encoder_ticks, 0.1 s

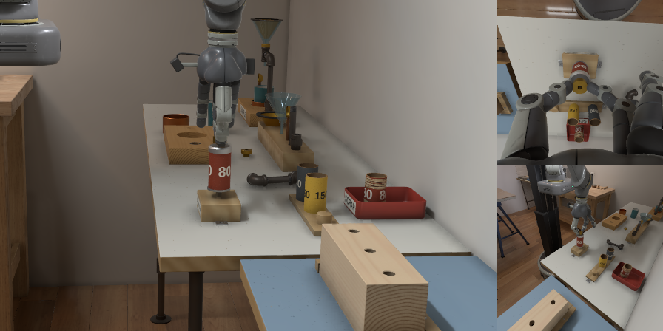R joints 59 39 32 115 -45 41 -96, 466 -262 993, 0 0 -100, 15 99 0, 24, tips 0 -25 175, 30 109 169, 0 22 178, -30 109 169. Torso joints 905. Camera 56 -1859 1330, 28 93 -24, 96 -28 3
2723,2489,2408,3362,1532,2515,954,24,0,-25,175,30,109,169,0,22,178,-30,109,169,905

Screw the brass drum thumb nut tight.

2672,2472,2346,3361,1605,2494,1202,9,0,-15,172,30,101,174,0,6,172,-30,101,174,906
